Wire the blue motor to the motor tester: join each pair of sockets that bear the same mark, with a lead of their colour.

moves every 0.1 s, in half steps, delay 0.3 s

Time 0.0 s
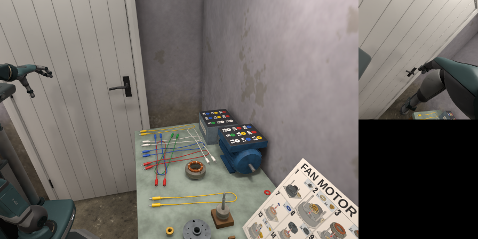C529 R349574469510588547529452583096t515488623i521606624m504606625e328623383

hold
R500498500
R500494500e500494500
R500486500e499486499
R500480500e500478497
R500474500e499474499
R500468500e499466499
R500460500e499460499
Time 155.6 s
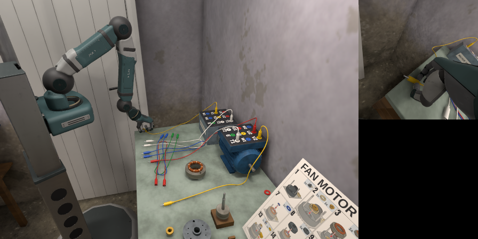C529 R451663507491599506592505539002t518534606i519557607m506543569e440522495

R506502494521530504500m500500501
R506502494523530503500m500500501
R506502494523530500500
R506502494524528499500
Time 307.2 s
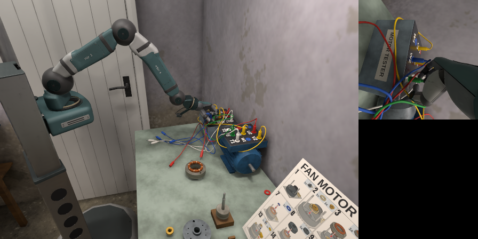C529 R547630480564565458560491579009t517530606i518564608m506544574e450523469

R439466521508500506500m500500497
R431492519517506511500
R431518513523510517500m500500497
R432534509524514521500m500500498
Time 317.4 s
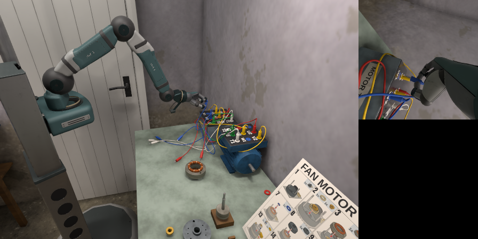C529 R541622506586541470538489592000t518537606i519558607m507545563e447522481

R500500500
hold
hold
hold
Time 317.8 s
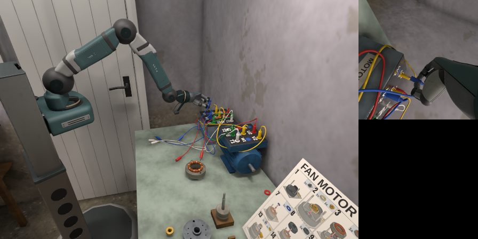C529 R543622506588537469536492593000t518537606i518558607m507545563e447524481

R500500500500500500500
hold
hold
hold
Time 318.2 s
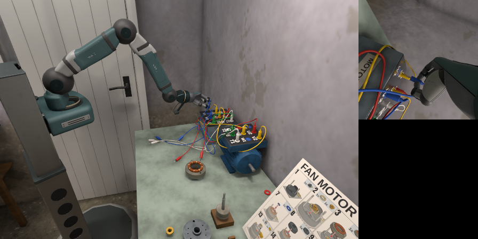C529 R543622506588537469536492593000t518537606i518558607m507545563e447524481

hold
hold
hold
hold
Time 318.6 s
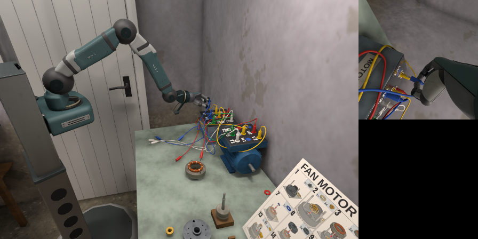C529 R543622506588537469536492593000t518537606i518558607m507545563e447524481

hold
R496510501497498494500
R493520501496498490500
R493526501494498492500
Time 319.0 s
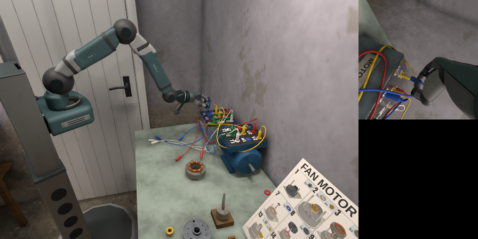C529 R543622506588537469536492593000t518537606i518558607m507545563e447524481

R496524499497498494500
R497518500
R500512500
R500506500
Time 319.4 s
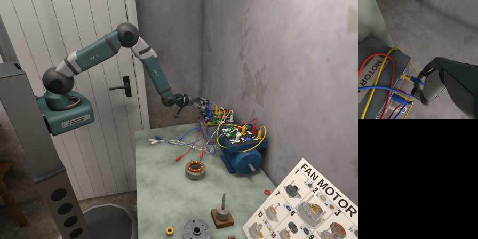C529 R542626506590531469534493594000t518537606i518558607m507545563e450529482

hold
R500502500
hold
Rt502519488i504483489
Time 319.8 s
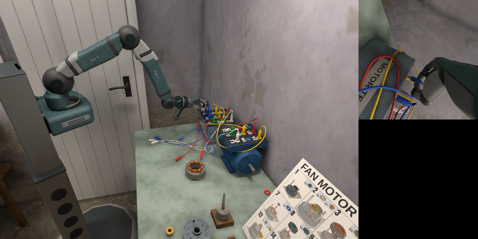C529 R542628506590531469534493594000t518537606i518558607m507545563e450530482

R500504500t502520487i504481488
R500508500t502521486
R500510500t503521486
R501512499
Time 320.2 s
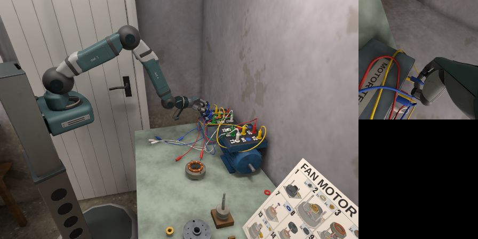C529 R542628506590531469534493594000t518537606i518558607m507545563e450530482

R501514499
R501518499
R500518500499500501500
R500514500
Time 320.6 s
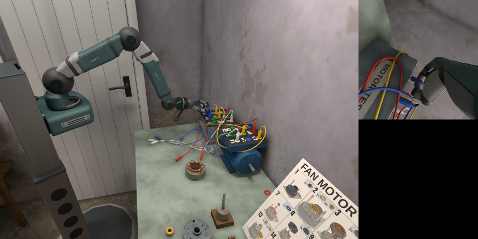C529 R542630506590530469534493594000t517538606i519558607m507545563e451532483

hold
hold
R503502500500500500500
hold
